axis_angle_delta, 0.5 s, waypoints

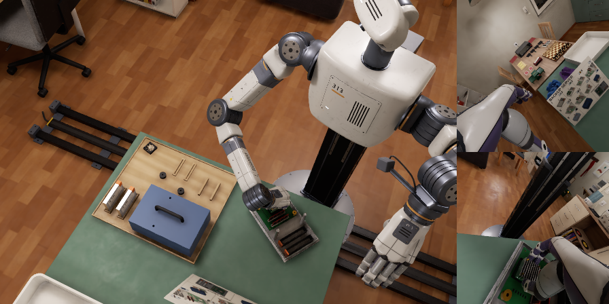R 324 -68 51, 0 0 -100, -94 35 -1, 34, tips 15 22 124, 24 70 126, 6 71 125, -10 42 56, -22 41 51. L 522 259 603, 0 0 -100, -100 0 0, 96, tips 15 12 123, 21 -106 124, 4 -106 125, -13 -107 122, -28 -104 102. Base. Camera 954 171 1487, -42 -30 -86, -62 79 3

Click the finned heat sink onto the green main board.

right position: -0.3 0.0 -0.8; rotation: -0.60 0.51 -0.61 1.8; gripper: 1.9; thumb: 0.4 3.5 -1.2; index: -0.2 -2.0 -0.6; middle: 0.0 -1.6 -0.6; ring: 0.0 -0.1 0.1; little: 0.1 -0.1 0.1
left position: 0.0 0.0 0.0
base: 0.0 0.0 0.0
